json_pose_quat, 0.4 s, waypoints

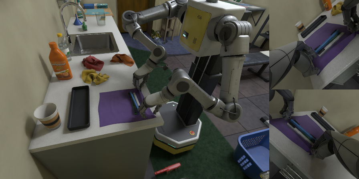R 495 139 947, 3 0 -100, 99 16 3, 0, tips 19 54 130, 23 61 136, 7 57 135, -11 53 132. L 509 338 947, 2 -1 -100, -98 17 -2, 39, tips 14 -23 134, 26 -79 136, 6 -79 136, -11 -78 132. Base. Camera 727 755 1505, -23 -72 -66, -96 28 3
{"right": {"position": [0.495, 0.139, 0.947], "rotation": [0.014, 0.650, 0.760, 0.010], "gripper": 0.000, "thumb": [0.019, 0.054, 0.130], "index": [0.023, 0.061, 0.136], "middle": [0.007, 0.057, 0.135], "ring": [-0.011, 0.053, 0.132]}, "left": {"position": [0.509, 0.338, 0.947], "rotation": [0.006, -0.643, 0.766, -0.011], "gripper": 0.039, "thumb": [0.014, -0.023, 0.134], "index": [0.026, -0.079, 0.136], "middle": [0.006, -0.079, 0.136], "ring": [-0.011, -0.078, 0.132]}, "base": [0.000, 0.000, 0.000]}

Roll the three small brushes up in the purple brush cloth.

{"right": {"thumb": [0.022, 0.074, 0.119], "index": [0.021, 0.039, 0.127], "middle": [0.006, 0.048, 0.131], "ring": [-0.011, 0.052, 0.132]}, "left": {"position": [0.511, 0.341, 0.946], "rotation": [0.006, -0.665, 0.747, -0.007], "gripper": 0.044, "thumb": [0.014, -0.021, 0.134], "index": [0.025, -0.081, 0.136], "middle": [0.006, -0.081, 0.136], "ring": [-0.011, -0.081, 0.131]}}
